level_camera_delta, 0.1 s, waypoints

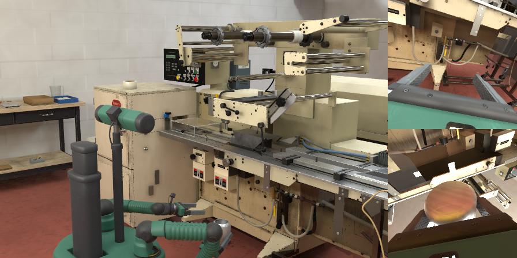R 157 1041 2310, 58 -54 61, -73 0 69, 96. L 30 1013 2577, 90 16 41, 42 0 -91, 110. Base. Camera 1622, 0 20 98, 100 0 0

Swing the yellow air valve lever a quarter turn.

R500541500500500500490 L499542500500500500500 B500499500
